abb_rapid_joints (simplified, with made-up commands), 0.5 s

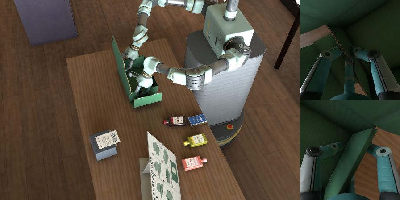R joints 100 25 -114 94 -129 71 -35, 626 -117 32, 45 2 -89, 4 -100 0, 32, tips 0 -26 146, 20 13 145, -19 12 145. L joints 103 27 -112 93 -120 79 -41, 603 142 54, 32 2 -95, 5 -100 0, 0, tips 0 7 146, 6 -6 145, -4 -5 145. Torso joints 246. Base. Camera 906 1322 1586, -18 -58 -80, -96 29 1
T_ROB_R: MoveAbsJ [99.7,25.2,-113.7,93.8,-129.4,70.8,-34.8], v10, fine, tool0;
T_ROB_R: g_MoveTo 32.3;
T_ROB_R: Set_thumb [0.0,-25.6,145.7];
T_ROB_R: Set_index [20.5,12.9,145.2];
T_ROB_R: Set_middle [-19.0,12.4,144.6];
T_ROB_L: MoveAbsJ [102.6,27.5,-112.0,93.3,-120.4,78.7,-41.0], v10, fine, tool0;
T_ROB_L: g_MoveTo 0.0;
T_ROB_L: Set_thumb [0.0,7.3,145.8];
T_ROB_L: Set_index [5.5,-5.6,145.4];
T_ROB_L: Set_middle [-3.6,-5.0,145.2];
Set_torso [246.2];
Set_base [0.0,0.0,0.0];

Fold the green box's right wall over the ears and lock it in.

T_ROB_R: MoveAbsJ [100.0,25.1,-113.6,93.4,-128.2,71.3,-35.8], v10, fine, tool0;
T_ROB_R: g_MoveTo 38.7;
T_ROB_R: Set_thumb [0.0,-26.9,146.0];
T_ROB_R: Set_index [23.5,13.9,146.1];
T_ROB_R: Set_middle [-23.6,13.8,147.0];
T_ROB_L: MoveAbsJ [102.1,27.4,-112.0,92.8,-120.1,78.5,-41.5], v10, fine, tool0;
T_ROB_L: g_MoveTo 40.5;
T_ROB_L: Set_thumb [0.0,-22.1,124.0];
T_ROB_L: Set_index [-26.8,15.3,113.2];
T_ROB_L: Set_middle [27.5,15.7,113.0];
Set_base [0.1,0.1,0.0];
